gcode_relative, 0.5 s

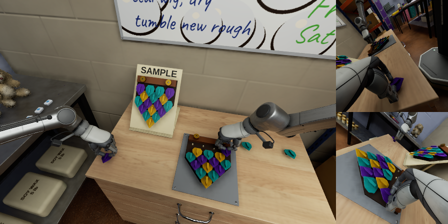R 556 -200 37, 3 -9 -100, 17 98 -8, 0, tips 18 41 122, 20 59 123, 7 49 68, -11 47 60. L 487 299 21, -5 -5 -100, -2 100 -5, 5, tips 17 -36 123, 18 -66 123, 7 -47 80, -11 -44 71. Base. Camera 138 9 635, 72 7 -69, 9 -100 0

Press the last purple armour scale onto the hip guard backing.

T1 G91 G1 X2.1 Y-0.2 Z-12.5 A0.0 B0.0 C0.0 S0.1
T1 M100 (thumb) -0.1 4.4 -2.2
T1 M100 (index) 0.6 -4.3 -1.9
T2 G91 G1 X-0.4 Y-0.2 Z-1.9 A0.0 B0.0 C0.0 S5.5
